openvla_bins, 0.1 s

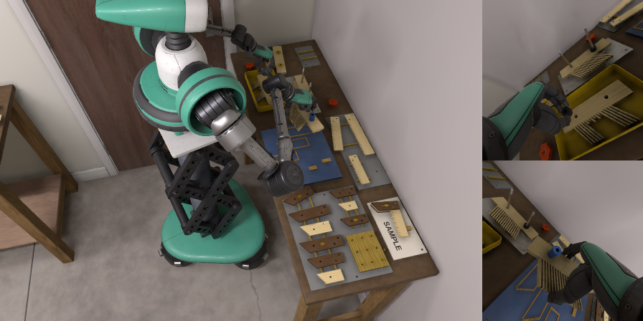R 218 -184 1405, 10 61 79, 91 -37 17, 83, tips 15 -2 124, 24 95 125, 6 96 125, -10 43 56, -22 42 51. L 104 -395 1649, 4 59 81, -98 20 -9, 12, tips 15 -32 124, 24 -61 125, 6 -57 125, -10 -41 57, -22 -41 52. Base. Camera 2033, -4 -59 -81

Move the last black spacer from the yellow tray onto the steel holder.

128 128 128 128 128 128 180 128 128 128 128 128 128 128 128 128 128 128 128 128 128 128 141 124 119 128 128 128 0 128 128 128 128 128 128 128 128 128 128 128 128 128 128 128 128 128 128
